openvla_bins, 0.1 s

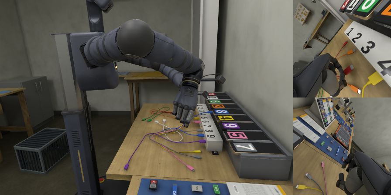R 139 100 660, -13 94 32, -28 28 -92, 6, tips 17 32 106, 18 62 108, 6 44 74, -10 40 66, -21 39 59. L 204 102 1080, -14 94 30, -15 28 -95, 0, tips 18 -38 107, 19 -52 108, 6 -45 63, -11 -43 56, -22 -42 51. Base. Camera 432, -5 -96 -28

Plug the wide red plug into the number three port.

128 128 128 128 128 128 18 128 128 128 128 128 128 128 128 128 128 128 128 128 128 128 134 129 128 128 128 128 0 128 127 126 128 129 126 128 128 128 128 128 128 128 128 128 128 128 128
